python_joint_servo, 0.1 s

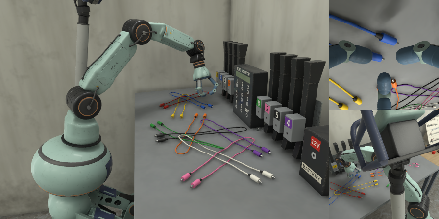R joints -28 30 75 -28 69 104, 538 186 55, 15 -32 -94, 39 -85 35, 32, tips 0 -24 133, 21 12 132, -21 12 132. Torso joints 140. Base. Camera 197 -1059 447, 9 94 -33, 99 -12 -6
arm.servo_j([-0.492, 0.516, 1.301, -0.486, 1.209, 1.811])
arm.gripper.move(0.032)
arm.move_thumb(0.000, -0.024, 0.133)
arm.move_index(0.021, 0.012, 0.132)
arm.move_middle(-0.021, 0.012, 0.132)
torso.move(0.140)
base.move(0.000, 0.000, 0.000)

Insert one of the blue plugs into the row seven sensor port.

arm.servo_j([-0.494, 0.522, 1.297, -0.488, 1.200, 1.826])
